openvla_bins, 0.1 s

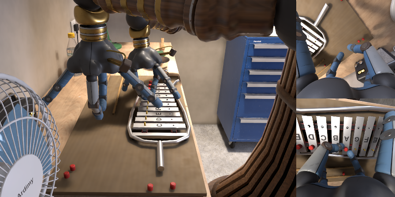R 2 -19 1008, 14 93 33, -65 34 -68, 19, tips 0 -18 179, 134 0 168, 0 21 180, -133 0 168. L -121 26 669, 0 89 45, -2 45 -89, 23, tips 0 21 179, 146 0 157, 0 -21 179, -143 0 160. Base. Camera 499, 0 -90 -44

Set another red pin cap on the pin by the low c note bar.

128 128 128 128 128 128 32 128 128 128 130 128 126 128 128 128 126 128 127 128 128 128 128 128 128 30 128 128 128 128 128 128 128 128 128 128 128 128 128 128 128
